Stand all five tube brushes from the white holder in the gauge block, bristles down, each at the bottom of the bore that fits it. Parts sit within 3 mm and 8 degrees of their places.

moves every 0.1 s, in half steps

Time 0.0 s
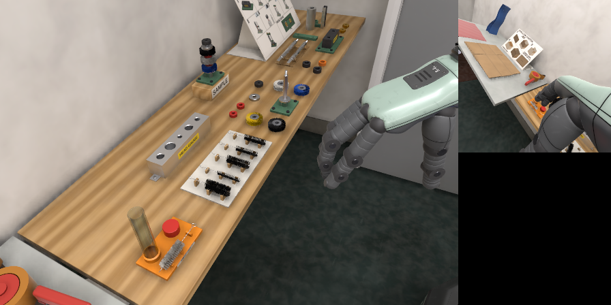C542 R545589331490599490401490504115t519487648i527625649m505626650r484626645e633603349

hold
Rm500498500
Ri497500500m500477498r500488501
Ri495500500m501448482r500451492
Ri493500499m502436455r502430465
Rm502454450r503441438
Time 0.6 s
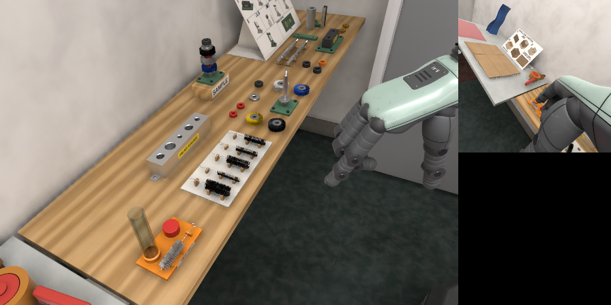C542 R545589331490599490401490504086t519487647i521622649m506562618r484562624e633603349

Rm502480465r504473445
Rm501496486
Rm500498492r500500491
Ri500501500m500500494
R506510511501500504500t500503501i500497500
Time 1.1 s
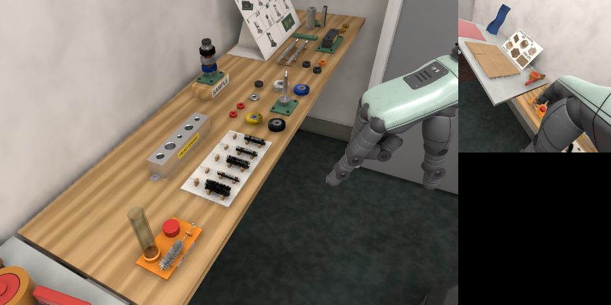C542 R545589331490599490401490503081t520487648i520621650m508552590r487548580e633603349

R516526530502500509500t500507501i500494500
R528542549503500513500t500510501i500491500
R536556563505500517500t500511500i500490500
R538562571506500522500t500510500i500490500
R538564571508502522500t500510500i500490500
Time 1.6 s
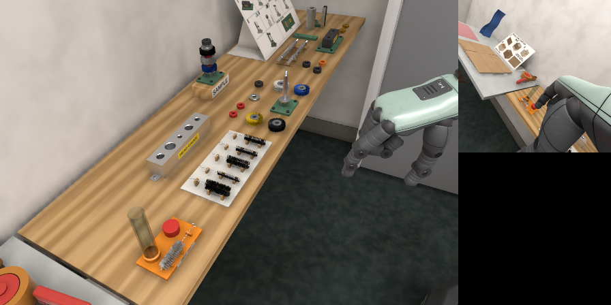C542 R553603347474596495403474503058t520502649i520606650m508553590r487548580e651618357

R538564569508502520500t500510500i500490500
R538566569506500520500t500511500i500489500
R534558562504500519500t500511500i500489500
R528546549505500515500t500510500i500489500
R518528530504500509500t500510500i500489500
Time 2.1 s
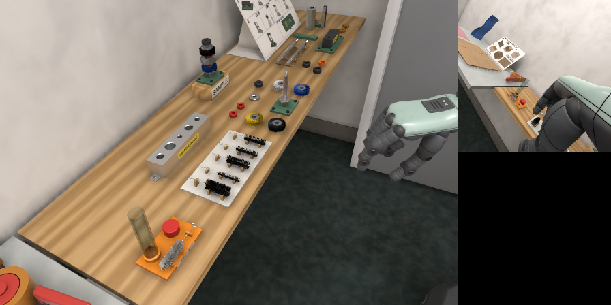C542 R561617363459591500409459501033t520518649i520589650m508553589r487548580e680629363

R506512511t499510500i500489500
Rt500510500i501489500
Rt500510500
Rt500510500i500494500
Ri500498500
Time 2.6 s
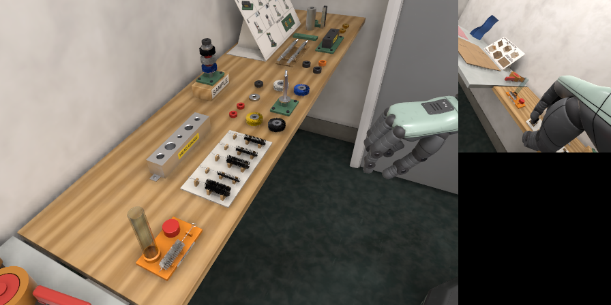C542 R561618364458591501409458501012t519534649i521576650m508553589r487548580e682630363

Rt501509498i502488497m500500499r500500499
Rt500501500i500498500m500500501r499500500 B504500500
Rt500502500m500500501r500500501 B510500499
Rt500507498i500496498m500500499r500500499 B518500498
Rt499500500i500502500m500500499r501500500 B526500497
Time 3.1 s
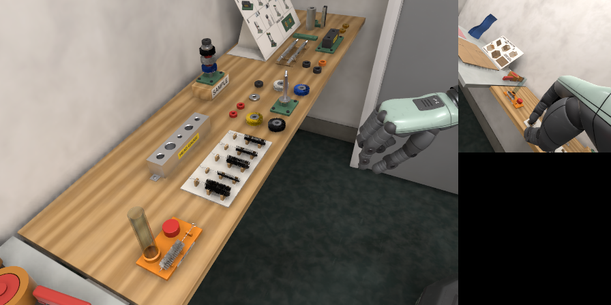C542 R557618367458591501409458501000t520541647i522569648m508553589r487548579e679630365

Rt500500501 B534500496
Ri499505502m500500501r500500501 B540500495
B545500495
B550500494
B555500493
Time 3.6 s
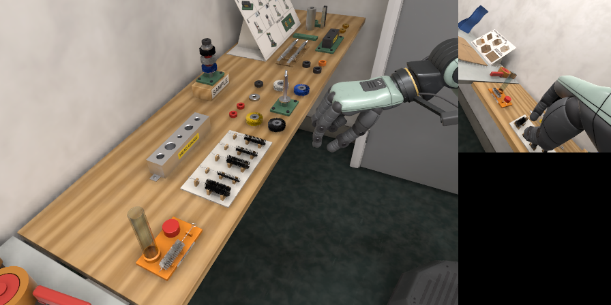C542 R539618386458591502409458503005t520539649i521574650m508553590r487548580e661630381

B559499493
B561499493
B562500495
B562500495
B560500493
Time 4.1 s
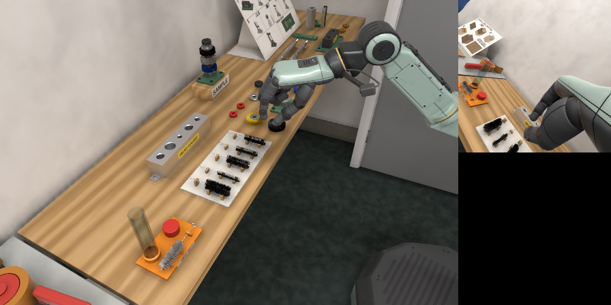C542 R513618413458591503409458505005t520539649i521574650m508553590r487548580e636630404

B558499493
B555499493
B552500495
B547500497
B541500495
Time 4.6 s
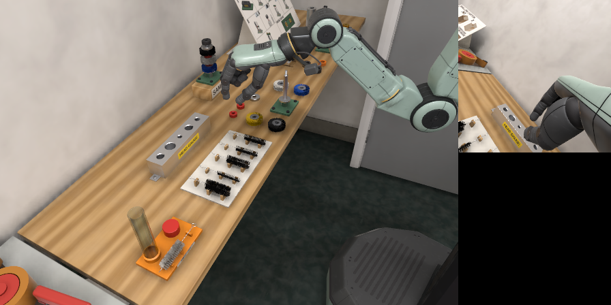C542 R492618436458591503410458507005t520539649i521574650m508553590r487548580e615630425

B534500496
B527500497
B520500498
B512500498
hold
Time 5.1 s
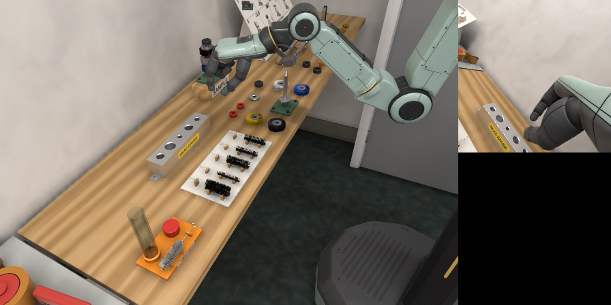C542 R484618445458591504410458508005t520539649i521574650m508553590r487548580e605630434

hold
R502500498500498500500
R501510504498492498500
R499522512497484495500
R500534518495476493500
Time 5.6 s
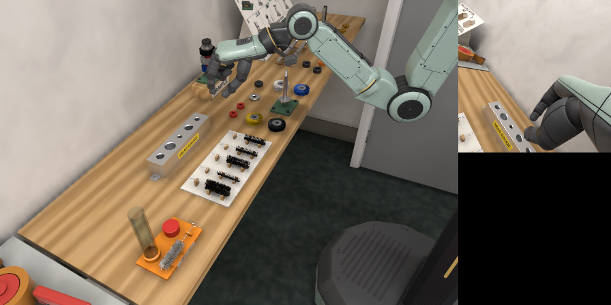C542 R485622446460592499408460501005t520539649i521574650m508553590r487548580e605630435

R502540521494470491500
R502542521494466491500
R502542521494466491500
R502542521494468491500
R502542521494468491500
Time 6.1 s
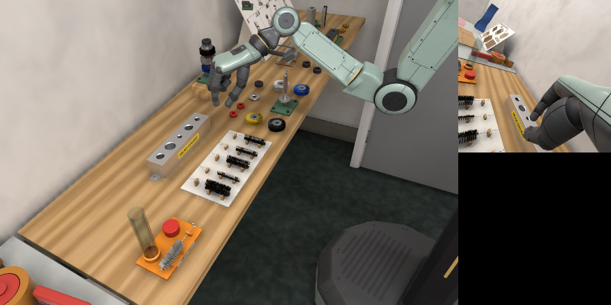C542 R486633451471594483409468473005t520539649i521574650m508553590r487548580e600628442

R502542521494468491500
R500542520494468491500
R500544520494468491500
R500544520494468491500
R500542518494468491500
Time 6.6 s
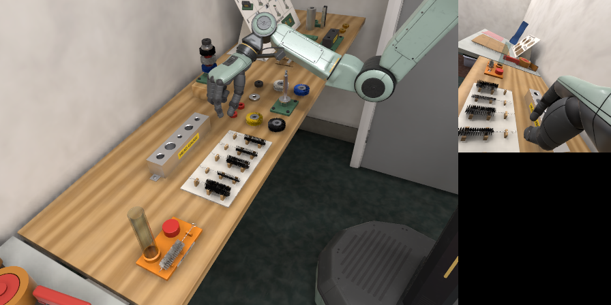C542 R487646456487595471419473448005t520539649i521574650m508553590r487548580e590623451

R500542518496468491500
R500542518496468489500
R500540518496468489500
R501532516495474493500
R499524512497482495500
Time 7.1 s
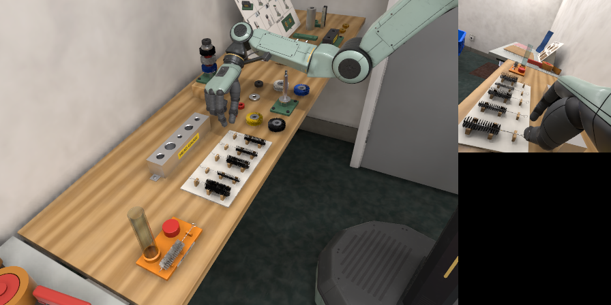C542 R488656460503594465434475429005t520539649i521574650m508553590r487548580e576614461

R501512506498490498500
hold
R500500498
hold
R500500500
hold
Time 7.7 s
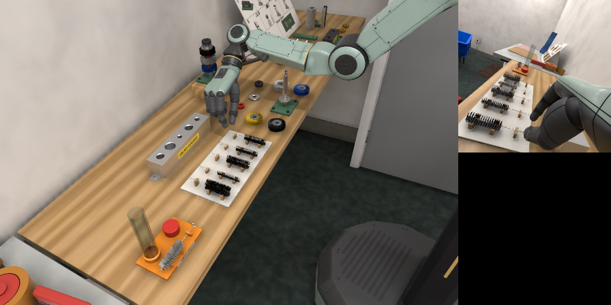C542 R488657461505593464437476427005t520539649i521574650m508553590r487548580e574612462

R500500502
R500500502
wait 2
R498514498500500498500
R499528496
R499530494
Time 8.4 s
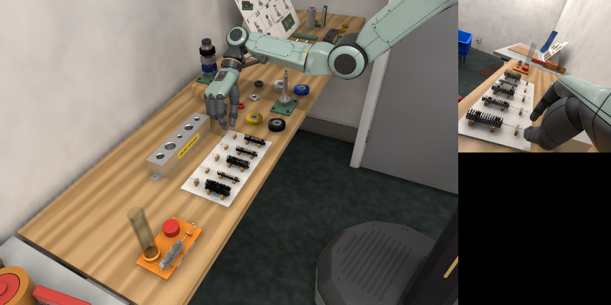C542 R488660460506593464436476427005t520539649i521574650m508553590r487548580e573611463

R501526496502500500500
R501520496
R500512498
R500504500
hold
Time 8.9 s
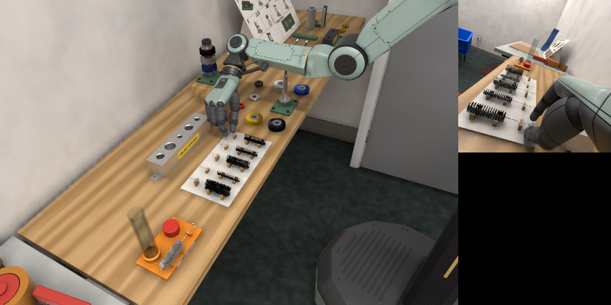C542 R488665460506594465437477426005t520539649i521574650m508553590r487548580e573612462

hold
Rt500505500i501496500
Rt500507500i501494500
Rt500507500
Rt500506500i501494500
Rt500505500i501494500
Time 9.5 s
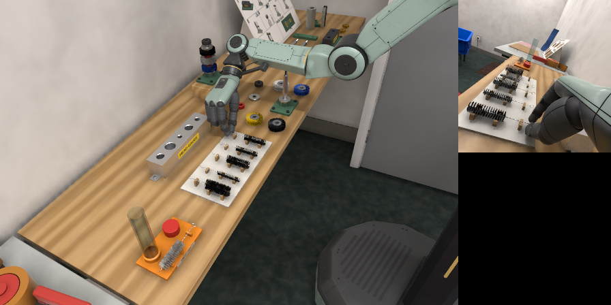C542 R488665460506594465437477426000t520547649i522567651m508553590r487548580e573612462

Rt500502500i500495500
Rt500505498i500495498m500500499r500500499
Rt501509496i501492496m500500496r500500497
Rt501512495i502491496r500500496
Rm500500496
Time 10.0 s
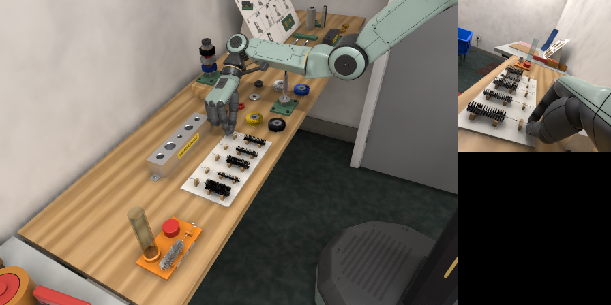C542 R488665460506594465437477426000t520549648i522564650m508553586r487548577e573612462

Rt501512497i502490497m500500496r500500496
R502492500t501510497m500500496
R502476498i501489496m500500496r500500497
R500458498503500507500m500500496r500501497
R501442496509500516500
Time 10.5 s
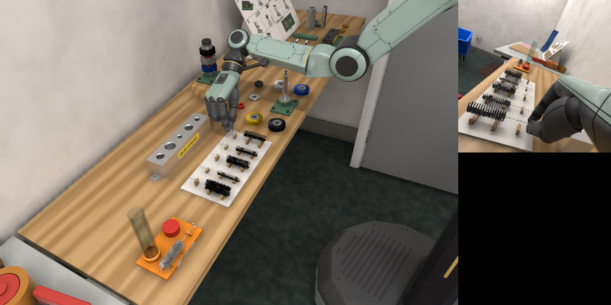C542 R487660460504594466437476426000t519549649i522564650m508553580r487549572e575613461

R499434494512500523500t502511497m500500497r500501497
R491432486515500528500m500501497r500501497
R480432477516500530500
R470440467516500530500
R463446462516500530500m500500499r500502499
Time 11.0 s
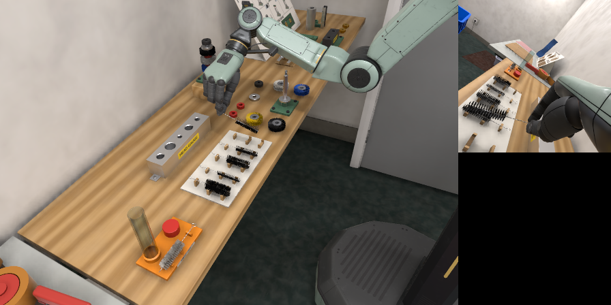C542 R484643456482596479443472423000t519550649i522565650m508554577r487550568e581618455

R458454456516500530500
R453460453516502532500
R449466450516502532500
R447470450518500532500
R448474448518500532500
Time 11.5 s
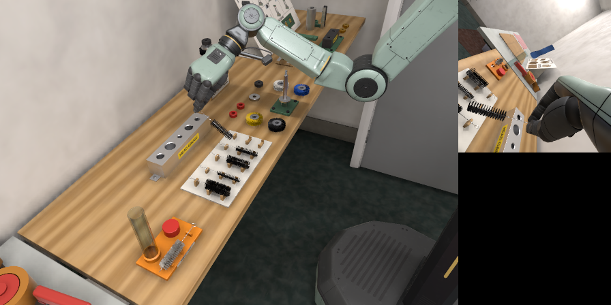C542 R468630443452588497451470418000t519550649i522565650m508554576r487552568e581620447

R447476450516500532500
R447480452516500532500
R450484455518500532500
R454488458518500532500
R457492462518502532500
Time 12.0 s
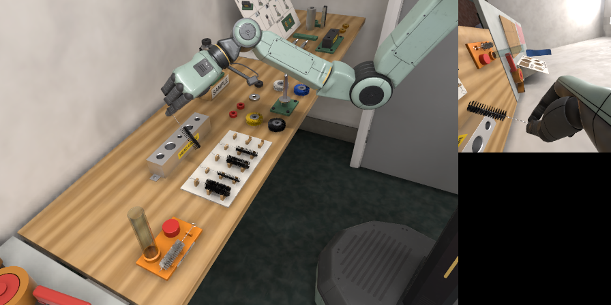C542 R452624431429569510460472413000t519550649i522565650m508554576r487552568e581621440

R462496469518502532500
R469500475518500532500
R475504484516500532500
R479508492516500532500
R488510498518500532500
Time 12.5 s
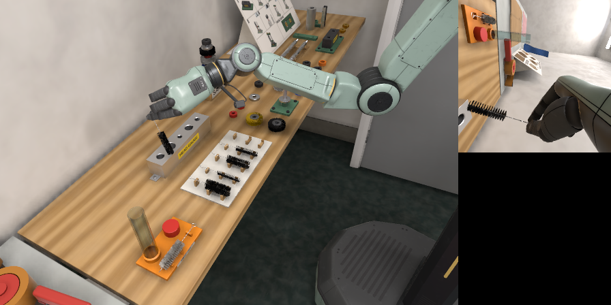C542 R443623426412543520467476409000t519550649i522565650m508554576r487552568e584623435

R494514501518500532500
R498514502513500525500
R500512502509500516500
R500506502504500509500
hold
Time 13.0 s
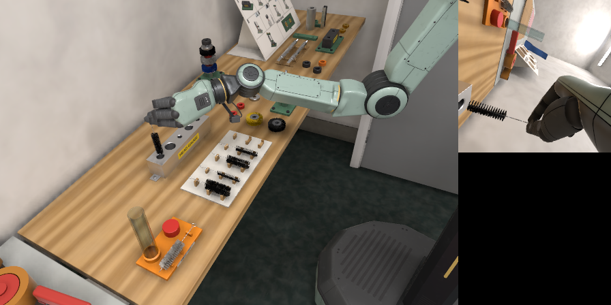C542 R442625426406523524472480406000t519550649i522565650m508554576r487552568e588625434

hold
hold
R502506500502500502500
R502514500503502505500
R500518500
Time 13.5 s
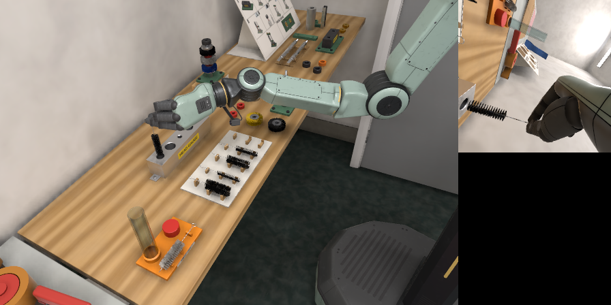C542 R442627426405520525471480406000t519550649i522565650m508554576r487552568e589625434

R500516500502500500500
R500516500
R500520500
R500524500
R502528500
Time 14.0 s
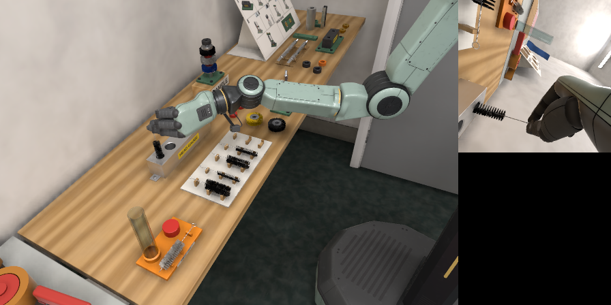C542 R442633426405520525471481406000t519550649i522564650m508554576r487552568e589625434

R502528502
R500526502
R500520500
R500516500
R500512500
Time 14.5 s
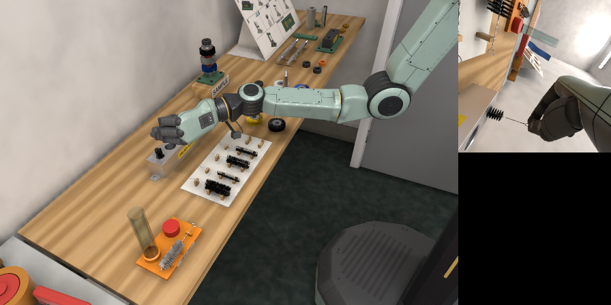C542 R442638426405520525472481406000t516554647i522562649m508554576r487552568e590625434

R498512502t503503499i501496499m500500501r500499501
R493508503m500500503r500499502
Rm500499504r500498503
hold
Rr500499502
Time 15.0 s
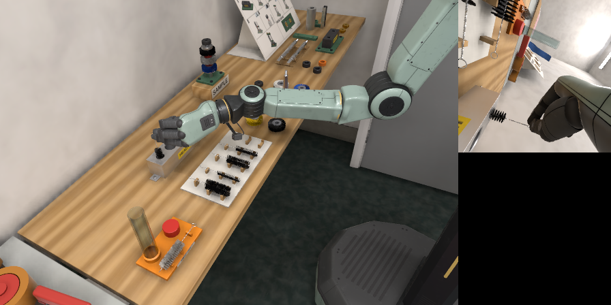C542 R443639426405520525472481406000t515556646i523563650m508553580r487550571e590625434

R498502500i500495498m500500501
hold
hold
Rt506503500i501493498
Rt506504499i501492497m500500499r500501499
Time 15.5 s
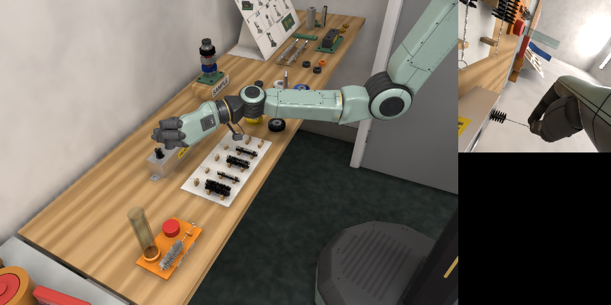C542 R443639426405520525471481406000t514554647i522564650m508553580r487550571e590626434

R500500500t507506499i502491497m500501498r500501498
Rt505503499i501494498m500501497r500501497
Rt506505499i501493498
Ri501493497m500500498
Rt506506498
R495500503t506505499i500495498
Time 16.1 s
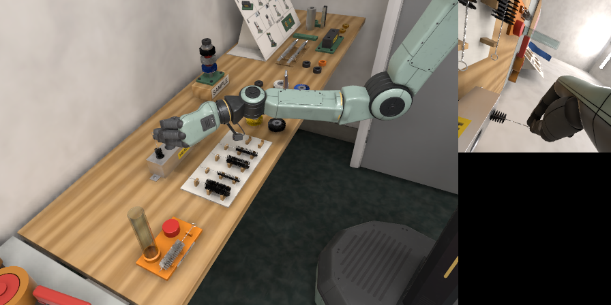C542 R443639425405520525471481406000t514554647i524560649m508554577r487551568e591626434

R493500505t506497500i499502500m500499505r500499504
R492500507t506488502i498510501m500498509r500499506
Rt506485502i498513501m500500508r500499506
Rt503486502i498513501m500501508r500499507
Rt501493501m500499504r500499506
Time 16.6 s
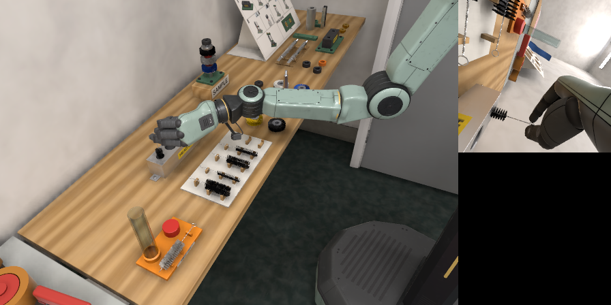C542 R442639426405520525471481406003t519541649i521572650m508553586r487549576e590625434

Rt500498500i500502500m500500502r500499504
Rm500500501
hold
hold
hold
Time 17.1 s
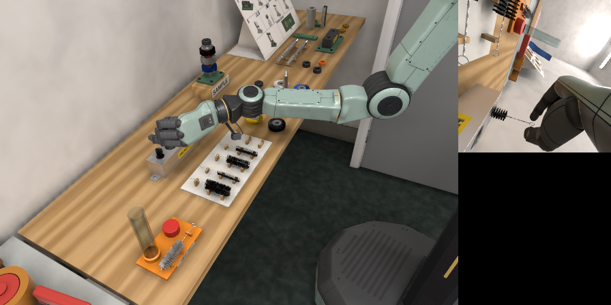C542 R442639426405520525471481406005t519539649i521574650m508553589r487549580e590625434

hold
R500500498
hold
R500500498
hold
hold
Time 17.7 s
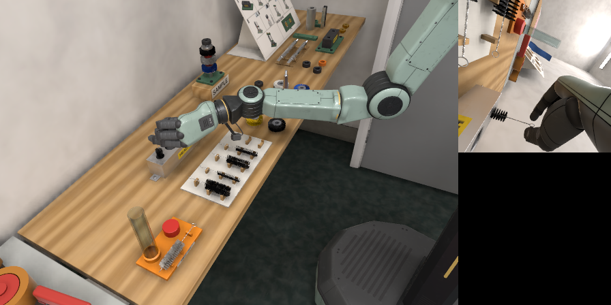C542 R442639426405520525471481406005t519539649i521574650m508553589r487549580e590625434

R509498498497500495500
R519496496492498490500
R528496494489498483500
R532496493486498479500
R533496491485498474500
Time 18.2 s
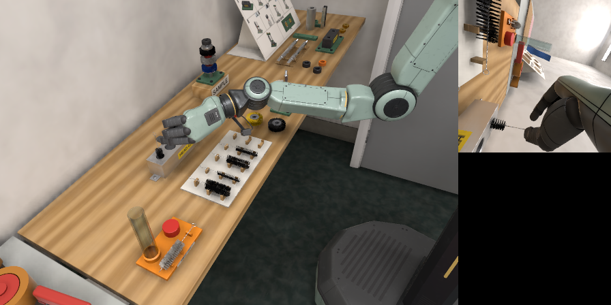C542 R449639424409536521470476408005t519539649i521574650m508553589r487549580e594627434

R531494490483500472500
R529498490482500470500
R525502487480498469500
R519504488480498469500
R515506485482498470500
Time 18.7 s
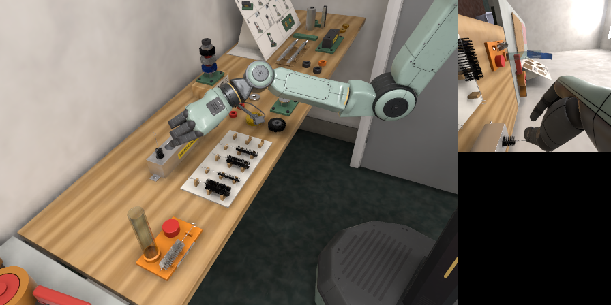C542 R456641420423563511463470412005t519539649i521574650m508553589r487549580e594627434

R512508482482498470500
R508510483482498470500
R505512485480498469500
R505514487480498469500
R504516491482498470500
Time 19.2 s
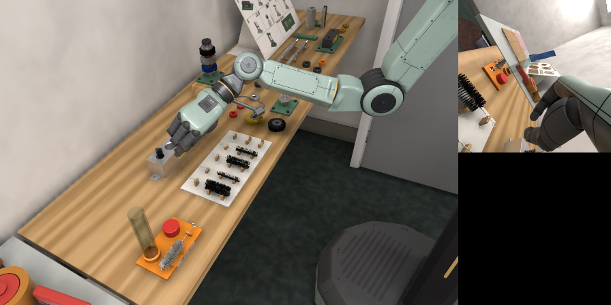C542 R459645415444583496455466417005t519539649i521574650m508553589r487549580e586624436

R502516492482498470500
R501516496482498470500
R500518498482498470500
R500518498480498471500
R498518498480498471500
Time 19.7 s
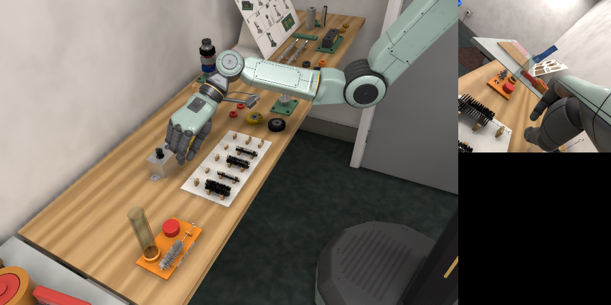C542 R461651413469593479447465423005t519539649i521574650m508553589r487549580e576618439

R498520502482498470500
R498520502482498470500
R496518501482498470500
R495516503484498470500
R497512503487498477500
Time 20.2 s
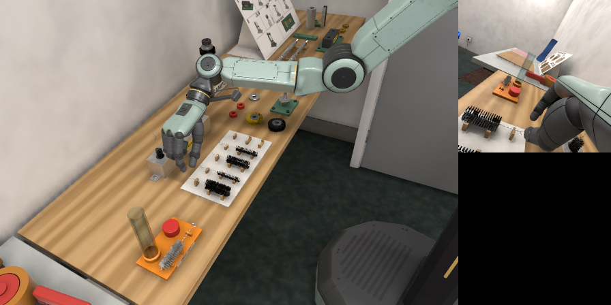C542 R461656413497593462439468428005t519539649i521574650m508553589r487549580e563609443

R498508502489500483500
R500504502494500491500
hold
R500498500
hold
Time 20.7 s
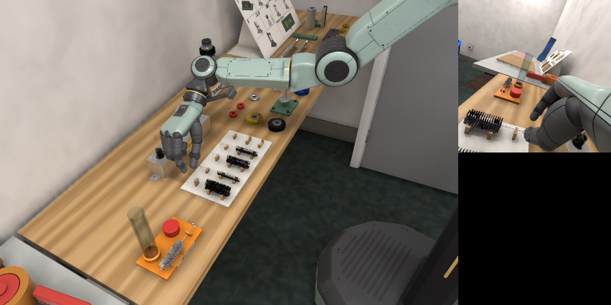C542 R461656413502591458437469429005t519539649i521574650m508553589r487549580e558605445

R498502500
R499516496
R497528493
R497530493
R499526494
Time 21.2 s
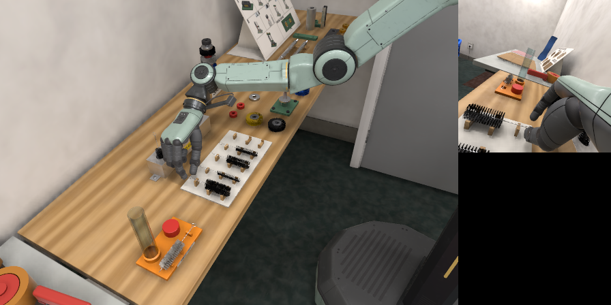C542 R460662412502591458437469429005t519539649i521574650m508553589r487549580e557604444

R501520496
R500510498
R500504500
hold
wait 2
Rt500503500i500498500
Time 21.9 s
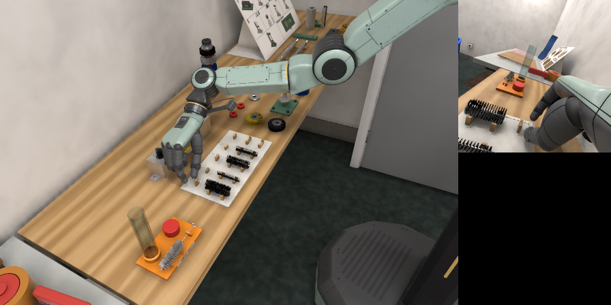C542 R460664411502591459437469429005t519539649i521574650m508553589r487549580e557603444

Rt500505500i500497500
Ri500497500
Rt500504500i500496500
Rt500504500i500496500
Rt500504500i501496500
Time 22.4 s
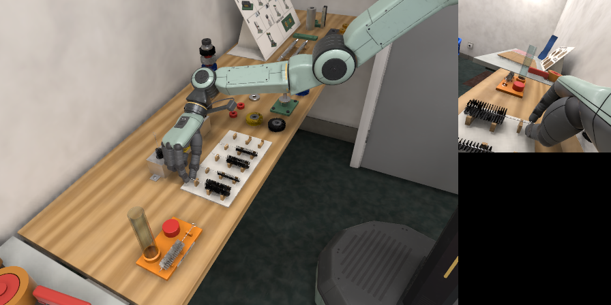C542 R460664411502591459437469429000t520545649i522569650m508553589r487549580e557603444

Rt500504500i501496500
Rt500504500i501496500
Ri500496500
Rt500502499i500498499
Rt501506497i501494497m500500497r500500498
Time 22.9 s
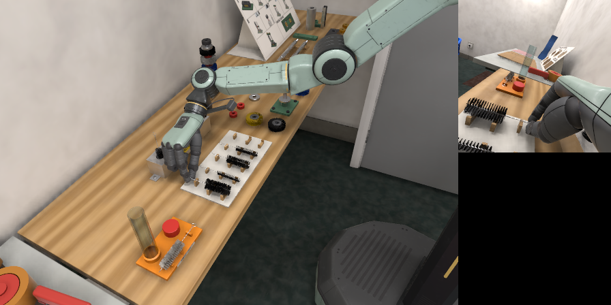C542 R460664411502591459437469429000t520548649i522565650m508553589r487548580e557603444

Rt501510496i502491496m500500496r500500496
Ri501492497
R500490500m500500496r500500496
R502474498502498500500m500500496r500500497
R502460498505498505500m500500496r500500497
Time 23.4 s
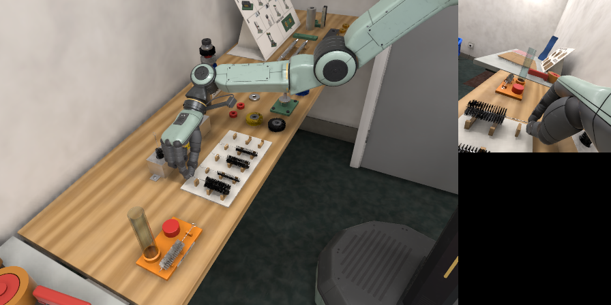C542 R460660411502591460438469428000t519549648i522565650m508553583r487549574e557604444

R502450498510500512500m500500496r500501497
R502446500510502519500
R503440503514502521500m500500497r500501497
R501434506517502524500m500500497r500501497
R498434512519504528500
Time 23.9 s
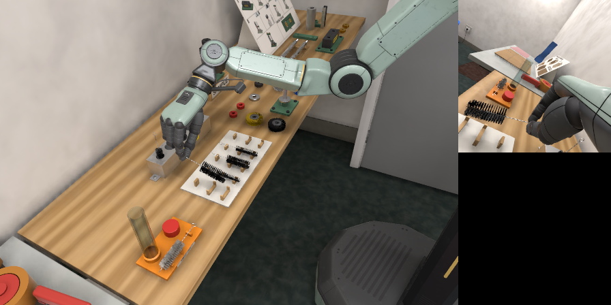C542 R460644413482595473442468425000t519549648i522565650m508553578r487550569e567612441

R494442517519504528500m500501498r500501498
R493450521519502528500
R493456525520502529500
R490464527520504529500
R490468527520504529500
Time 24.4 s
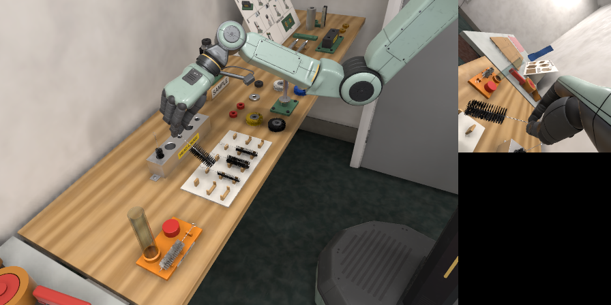C542 R457631420455589492449468420000t519549648i522565650m508554576r487551568e573617439

R490472529520502529500
R488474530519502528500
R488480530518504530500
R488482528520504531500
R491486525520504529500
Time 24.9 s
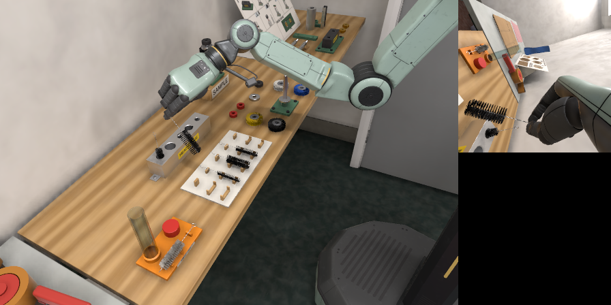C542 R452624429432573510455470416000t519549648i522565650m508554576r487551568e580620439

R489488524520504529500
R490496520520504529500
R490498518520504531500
R491502514520504531500
R491504512520502531500
